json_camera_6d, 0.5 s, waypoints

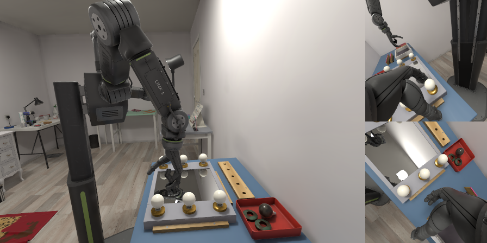R -73 185 546, -67 75 2, 72 64 27, 66, tips 13 0 105, 20 78 105, 5 79 105, -8 34 55, -18 33 50. L -108 99 1074, -30 93 22, 5 -22 97, 72, tips 13 3 105, 20 -82 105, 5 -81 105, -8 -34 55, -18 -32 50. Base. Camera 506, -4 -98 -20
{"right": {"position": [-0.073, 0.185, 0.546], "rotation": [-0.189, -0.189, 0.964, 0.722, 0.638, 0.267], "gripper": 0.066, "thumb": [0.013, 0.000, 0.105], "index": [0.020, 0.078, 0.105], "middle": [0.005, 0.079, 0.105], "ring": [-0.008, 0.034, 0.055], "little": [-0.018, 0.033, 0.050]}, "left": {"position": [-0.108, 0.099, 1.074], "rotation": [-0.953, -0.303, -0.016, 0.053, -0.218, 0.975], "gripper": 0.072, "thumb": [0.013, 0.003, 0.105], "index": [0.020, -0.082, 0.105], "middle": [0.005, -0.081, 0.105], "ring": [-0.008, -0.034, 0.055], "little": [-0.018, -0.032, 0.050]}, "base": [0.000, 0.000, 0.000]}

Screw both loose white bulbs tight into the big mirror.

{"right": {"position": [-0.073, 0.185, 0.546], "rotation": [-0.189, -0.189, 0.964, 0.722, 0.638, 0.267], "gripper": 0.066, "thumb": [0.012, 0.000, 0.105], "index": [0.019, 0.078, 0.105], "middle": [0.005, 0.079, 0.105], "ring": [-0.008, 0.034, 0.055], "little": [-0.018, 0.033, 0.049]}, "left": {"position": [-0.107, 0.098, 1.075], "rotation": [-0.950, -0.307, -0.049, 0.017, -0.208, 0.978], "gripper": 0.072, "thumb": [0.013, 0.003, 0.104], "index": [0.020, -0.083, 0.105], "middle": [0.005, -0.081, 0.105], "ring": [-0.008, -0.034, 0.055], "little": [-0.017, -0.033, 0.050]}, "base": [0.000, 0.000, 0.000]}
